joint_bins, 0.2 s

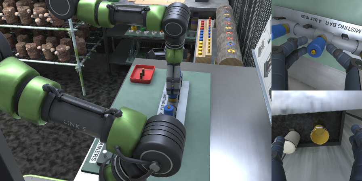R joints 5 44 32 -3 -116 -5, 624 -271 88, 0 0 -100, 100 0 0, 126, tips 0 -75 146, 12 74 147, -12 74 147. L joints -5 37 53 -21 -93 -81, 680 166 117, 2 -31 -95, -7 95 -32, 36, tips 0 28 146, 12 -26 147, -12 -26 147. Torso joints 829. Base. Camera 728 -549 617, -20 79 -58, 98 21 -4

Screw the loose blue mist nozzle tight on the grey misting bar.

128 128 128 128 128 128 255 128 128 128 128 128 128 128 128 128 128 126 132 147 98 217 73 128 127 128 128 128 128 128 128 128 128 128 128 128
